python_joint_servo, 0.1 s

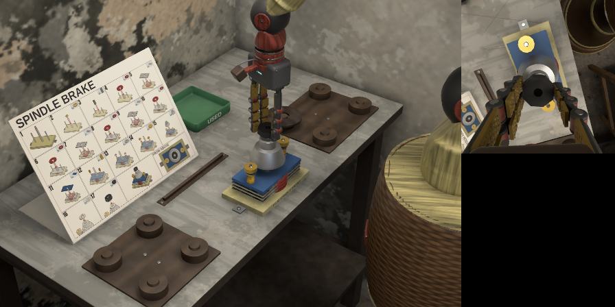R joints 15 -2 36 109 0 36 115, 450 -111 173, 0 0 -100, -76 65 0, 44. Torso joints 263. Base. Camera 223 1225 1072, 19 -79 -58, -97 -22 -1
arm.servo_j([0.263, -0.036, 0.630, 1.910, 0.002, 0.636, 2.013])
arm.gripper.move(0.044)
torso.move(0.263)
base.move(0.000, 0.000, 0.000)

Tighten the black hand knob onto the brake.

arm.servo_j([0.266, -0.038, 0.630, 1.912, 0.004, 0.637, 2.534])
arm.gripper.move(0.059)
